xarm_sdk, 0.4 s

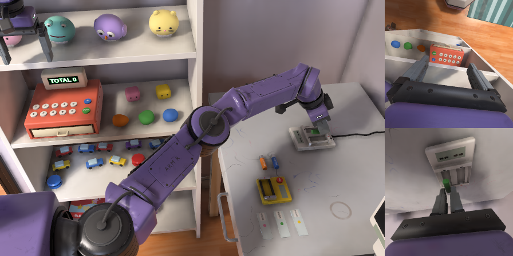R 462 -824 829, 0 -47 -88, 100 -1 0, 13. L 556 -31 1078, 0 0 -100, 0 100 0, 94. Camera -250 -364 1586, 70 -7 -71, -11 -99 -1
right.set_servo_cartesian([462.1, -823.9, 828.8, -180.0, 28.1, 89.7])
right.set_gripper_position(117)
left.set_servo_cartesian([556.3, -30.7, 1078.0, 180.0, 0.0, 180.0])
left.set_gripper_position(850)

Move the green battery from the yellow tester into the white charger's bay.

right.set_servo_cartesian([461.0, -824.2, 812.3, -180.0, 28.1, 90.2])
right.set_gripper_position(0)
left.set_servo_cartesian([556.2, -30.4, 1078.0, 180.0, 0.0, 180.0])
